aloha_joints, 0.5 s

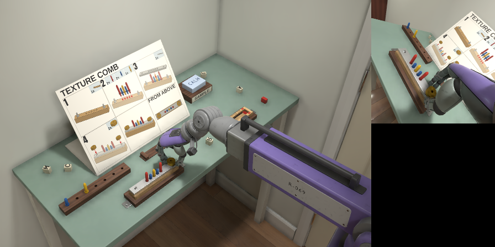R joints 10 85 46 19 -52 -32, 670 -48 57, 0 0 -100, 97 25 0, 29, tips 15 25 122, 24 69 123, 7 70 123, -8 32 78, -18 32 71. Torso joints 664. Base. Camera 115 638 1030, 43 -59 -68, -81 -59 0
[0.175, 1.484, 0.046, 0.325, -0.910, -0.556, 0.32, 0.015, 0.025, 0.122, 0.024, 0.069, 0.123, 0.007, 0.070, 0.123, -0.008, 0.032, 0.078, -0.018, 0.032, 0.071, 0.664, 0.000, 0.000, 0.000]

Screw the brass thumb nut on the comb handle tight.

[0.176, 1.483, 0.046, 0.326, -0.910, -0.555, 0.08, 0.015, 0.031, 0.122, 0.024, 0.062, 0.123, 0.007, 0.065, 0.123, -0.008, 0.031, 0.078, -0.018, 0.032, 0.070, 0.664, 0.000, 0.000, 0.000]
